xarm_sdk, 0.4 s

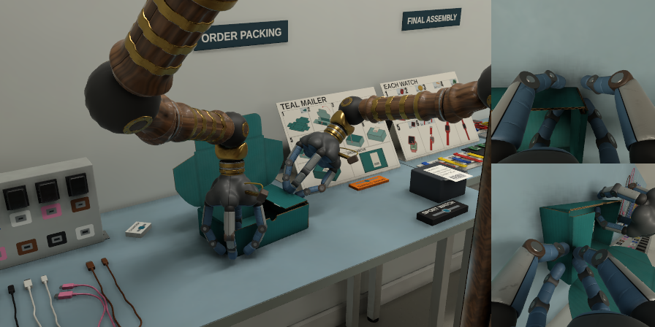R 676 -125 92, -4 76 -64, 64 51 57, 15, tips 0 -22 180, 11 3 181, -1 13 180, -34 0 180. L 589 106 25, -16 10 -98, -79 58 19, 42, tips 0 31 179, 31 0 179, 0 -30 178, -30 0 179. Base. Camera -293 558 590, 82 -46 -34, -50 -87 -4
right.set_servo_cartesian([676.5, -125.4, 91.5, 138.2, -30.4, 153.3])
right.set_gripper_position(66)
right.move_thumb(0.0, -21.9, 179.8)
right.move_index(11.1, 2.5, 181.1)
right.move_middle(-1.2, 12.8, 180.4)
right.move_ring(-34.2, -0.1, 179.8)
left.set_servo_cartesian([588.6, 106.4, 24.8, 169.0, -0.6, -126.0])
left.set_gripper_position(181)
left.move_thumb(0.0, 31.3, 179.1)
left.move_index(30.7, 0.5, 178.8)
left.move_middle(0.0, -30.0, 177.9)
left.move_ring(-30.5, 0.4, 179.1)
base.move(0.0, 0.0, 0.0)

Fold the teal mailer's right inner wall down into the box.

right.set_servo_cartesian([677.8, -123.1, 85.2, 139.9, -29.8, 152.5])
right.set_gripper_position(0)
right.move_thumb(0.0, -16.2, 174.8)
right.move_index(5.8, 4.1, 177.8)
right.move_middle(-0.2, 9.4, 178.7)
right.move_ring(-34.1, -0.2, 179.9)
left.set_servo_cartesian([586.8, 105.6, 15.9, 168.1, -0.9, -126.2])
left.set_gripper_position(343)
left.move_thumb(0.0, 31.8, 178.9)
left.move_index(30.8, 0.4, 178.7)
left.move_middle(3.7, -67.9, 186.9)
left.move_ring(-30.6, 0.4, 179.1)
base.move(-0.2, 0.0, 0.0)
